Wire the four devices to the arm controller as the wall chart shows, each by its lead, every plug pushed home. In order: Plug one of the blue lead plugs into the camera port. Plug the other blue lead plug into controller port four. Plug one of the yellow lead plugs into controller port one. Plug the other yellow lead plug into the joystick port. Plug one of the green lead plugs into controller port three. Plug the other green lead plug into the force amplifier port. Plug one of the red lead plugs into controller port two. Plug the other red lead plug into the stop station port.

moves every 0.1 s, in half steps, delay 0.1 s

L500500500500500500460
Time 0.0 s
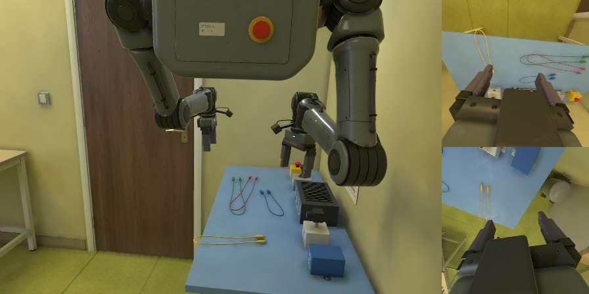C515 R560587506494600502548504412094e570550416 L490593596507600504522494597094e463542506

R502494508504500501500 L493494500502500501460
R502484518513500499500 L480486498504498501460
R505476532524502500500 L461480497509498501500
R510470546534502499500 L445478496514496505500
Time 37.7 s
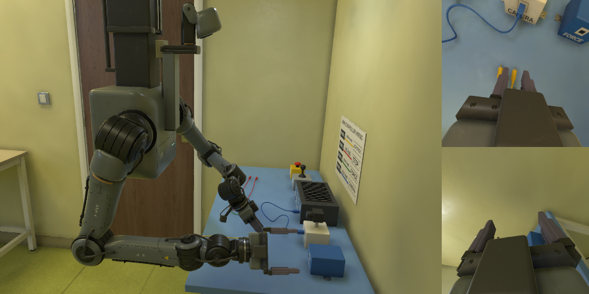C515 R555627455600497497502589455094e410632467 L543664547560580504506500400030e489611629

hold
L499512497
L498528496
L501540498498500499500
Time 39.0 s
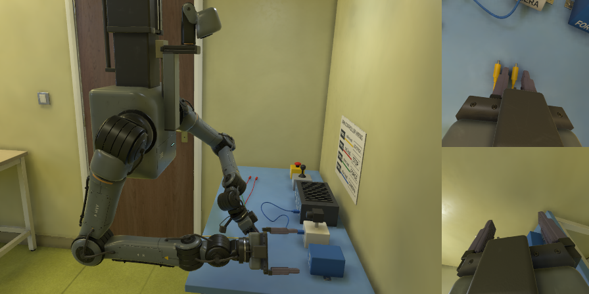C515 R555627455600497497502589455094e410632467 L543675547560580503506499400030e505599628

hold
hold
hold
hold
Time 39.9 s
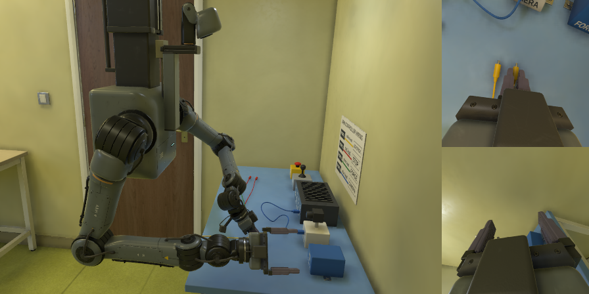C515 R555627455600497497502589455094e410632467 L543672547560580503505499400011e501602629

L505444518500502500500
L513440538
L521440558501502498500e420536513
L525446576501504498500e434520515
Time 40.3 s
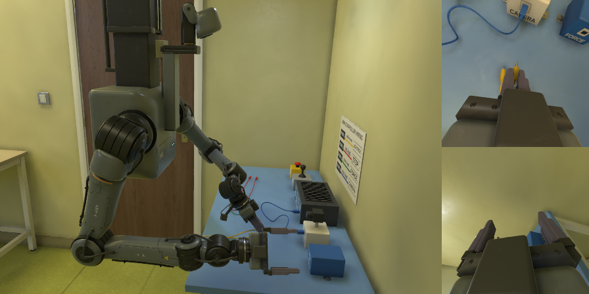C515 R555627455600497497502589455094e410632466 L545661553560580502504499400011e483611633

L532452588e450494531
L532464595502502501500e471460556
L532468595500504500500e485424572
L534474596500504500500
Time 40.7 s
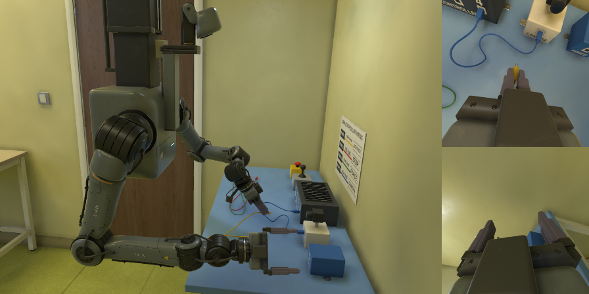C515 R555627455600497497502589455094e410632466 L552651574560580500501500400011e476602644

L532478595500506500500
L533482593500506500500
L535482594498506499500
L535484594498506499500
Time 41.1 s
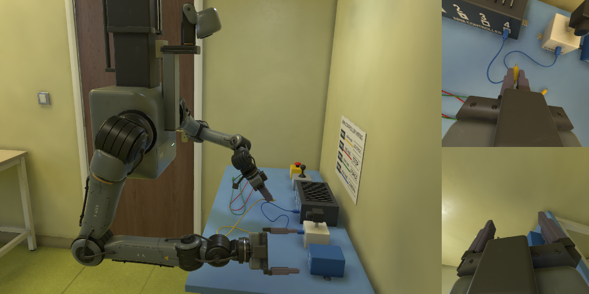C515 R555627455600497497502589455094e410632466 L559647595560580497496499400011e471581658

L534488596501506498500
L536492595501504498500
L536494595500504500500
L536496595500506500500
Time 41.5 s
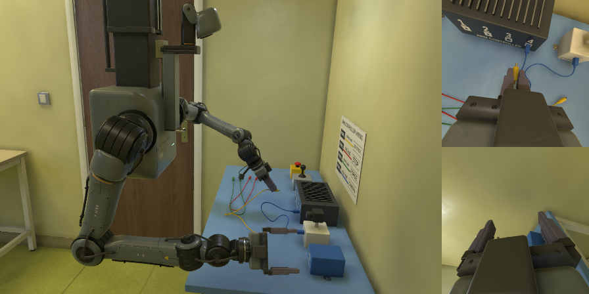C515 R555627455600497497502589455094e410632466 L568645616560580495493500400011e470561663

L538500597500506500500
L539504595500504500500
L541508592500504500500
L541514582501504498500
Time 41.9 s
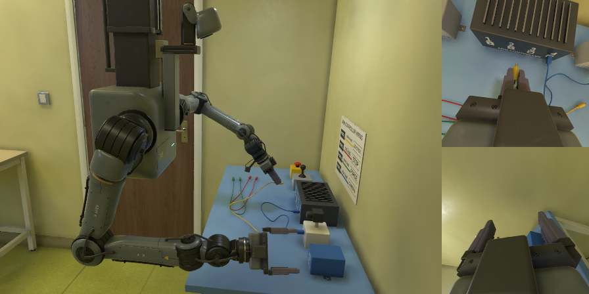C515 R555627455600497497502589455094e410632466 L575645635560580493489500401011e470558663

L540520566
L535524541500502500500
L529526518
L518520505
